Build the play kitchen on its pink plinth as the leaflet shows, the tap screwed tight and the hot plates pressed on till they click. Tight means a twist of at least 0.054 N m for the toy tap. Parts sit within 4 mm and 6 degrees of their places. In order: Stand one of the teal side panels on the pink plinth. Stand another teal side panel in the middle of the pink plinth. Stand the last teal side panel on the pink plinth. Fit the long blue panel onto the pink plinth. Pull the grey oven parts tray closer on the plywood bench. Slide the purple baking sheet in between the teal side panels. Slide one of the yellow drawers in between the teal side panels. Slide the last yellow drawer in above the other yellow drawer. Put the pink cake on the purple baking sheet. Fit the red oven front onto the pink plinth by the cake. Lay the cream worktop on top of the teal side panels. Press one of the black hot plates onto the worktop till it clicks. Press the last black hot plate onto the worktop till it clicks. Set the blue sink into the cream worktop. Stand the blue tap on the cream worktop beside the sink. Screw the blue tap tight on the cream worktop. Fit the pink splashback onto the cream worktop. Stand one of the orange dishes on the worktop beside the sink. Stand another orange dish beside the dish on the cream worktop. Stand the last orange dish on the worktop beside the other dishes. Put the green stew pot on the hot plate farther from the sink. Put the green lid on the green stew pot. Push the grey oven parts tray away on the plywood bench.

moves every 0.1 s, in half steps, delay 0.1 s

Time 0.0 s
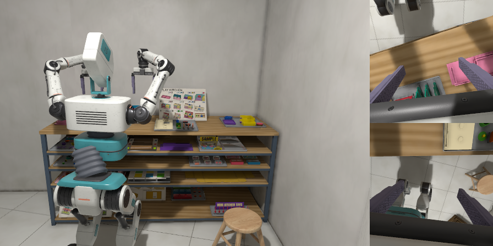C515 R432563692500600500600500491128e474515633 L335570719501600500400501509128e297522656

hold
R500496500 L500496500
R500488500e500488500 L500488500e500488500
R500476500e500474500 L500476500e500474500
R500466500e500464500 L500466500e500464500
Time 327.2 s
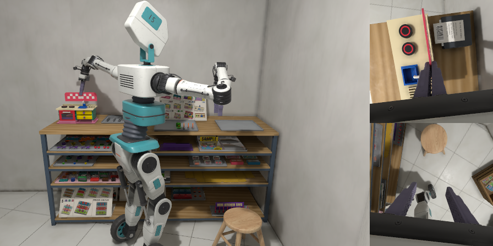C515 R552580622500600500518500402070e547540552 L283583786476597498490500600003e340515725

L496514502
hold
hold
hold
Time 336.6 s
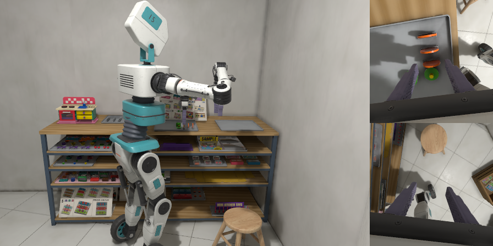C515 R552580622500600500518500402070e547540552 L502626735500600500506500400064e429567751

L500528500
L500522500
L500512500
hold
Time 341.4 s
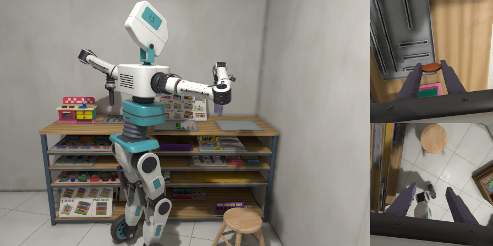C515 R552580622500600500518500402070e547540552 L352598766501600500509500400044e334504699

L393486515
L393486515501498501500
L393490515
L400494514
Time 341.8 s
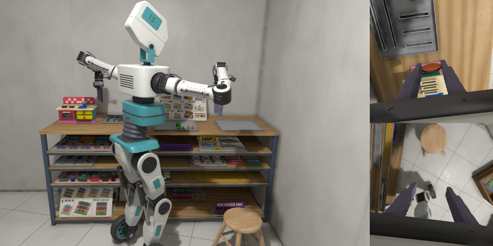C515 R552580622500600500518500402070e547540552 L328595769501600500509500400044e332507697

L411500510499500501500
L435504508
L462508506
L483506503
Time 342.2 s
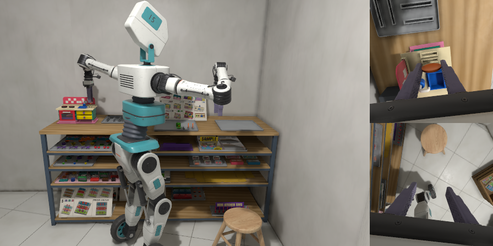C515 R552580622500600500518500402070e547540552 L309594770502600500510499400044e332512701

hold
hold
hold
L500510500
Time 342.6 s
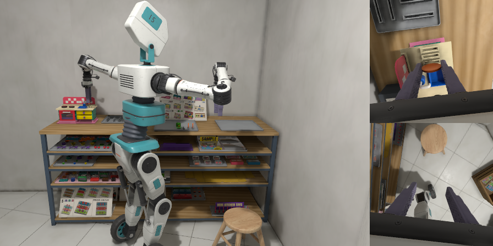C515 R552580622500600500518500402070e547540552 L307595771501600500510499400044e332512702

L499520499
L500524500
L500522500
L500518500
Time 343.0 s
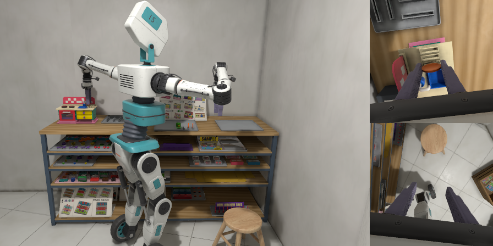C515 R552580622500600500518500402070e547540552 L306599771501600500510500400044e331514702

L500516500
hold
L500502500
hold
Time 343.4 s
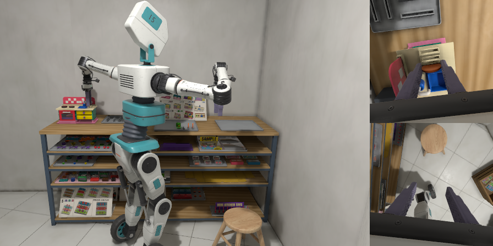C515 R552580622500600500518500402070e547540552 L306602771501600500510500400044e331515703

hold
L500502500500500500516
hold
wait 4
L500492500
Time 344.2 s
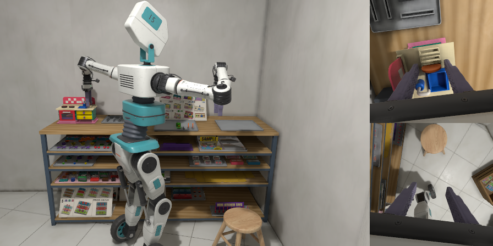C515 R552580622500600500518500402070e547540552 L306602771501600500510500400060e331515703

L500478500
L503458500500500500504e501488493
L508436500e502480489
L534444493
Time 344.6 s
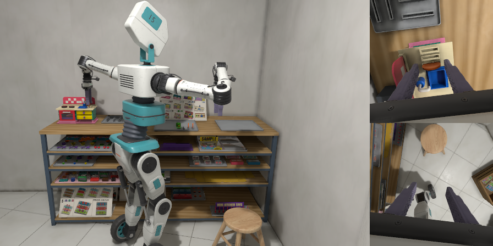C515 R552580622500600500518500402070e547540552 L307597771501600500510500400060e331513702

L575478487
L601504485
L607514485
L607516482
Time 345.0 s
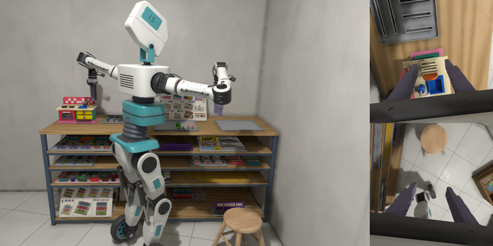C515 R552580622500600500518500402070e547540552 L321591769500600500510500400064e332507697

L607516482
L608516483499502499500
L607516482e506492511
L607516482e505496515
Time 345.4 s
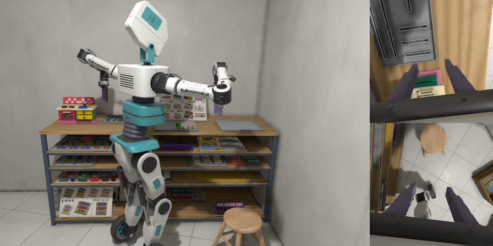C515 R552580622500600500518500402070e547540552 L345594766499600499509499400064e334502696

L607516482501500499500
L607516482
L607516482
L605516481500502497500
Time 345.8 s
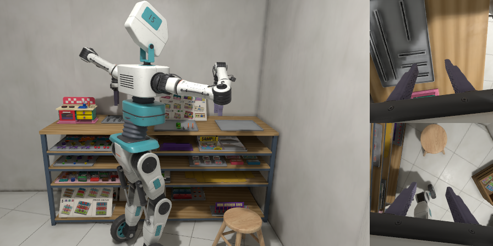C515 R552580622500600500518500402070e547540552 L369597762499600500509500400064e336500702

L605516481
L605516481
L607516479e521534574
L607516479
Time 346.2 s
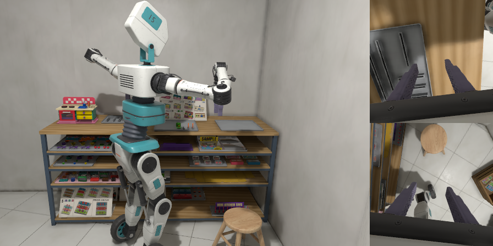C515 R552580622500600500518500402070e547540552 L392601759500600500508500400064e340502715

L605516481
L605516481
L607516479
L605516478500502500500
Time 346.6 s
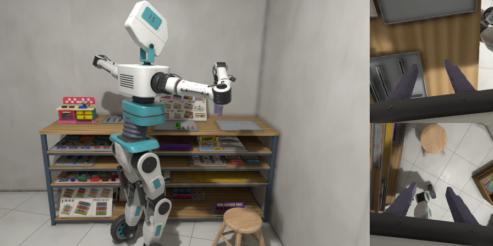C515 R552580622500600500518500402070e547540552 L416605755500600500508500400064e347515735

L605516478
L607516479
L608516478501500499500
L607516476e616594531
